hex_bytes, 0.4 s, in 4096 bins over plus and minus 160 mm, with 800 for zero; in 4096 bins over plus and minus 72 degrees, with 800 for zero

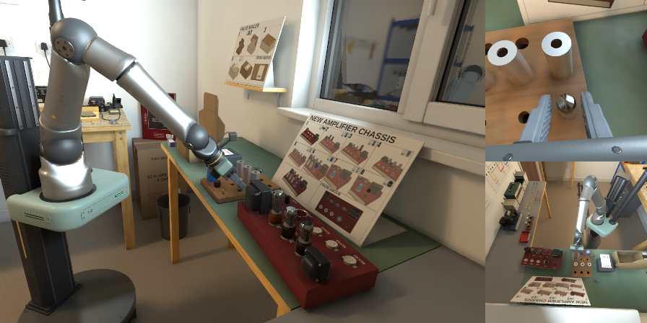R 11 362 823, 63 73 26, 38 1 -92, 33. Base. Camera 411, 2 33 94, 100 -6 0

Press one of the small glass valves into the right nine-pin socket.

7F880182F72073791CB40800800800
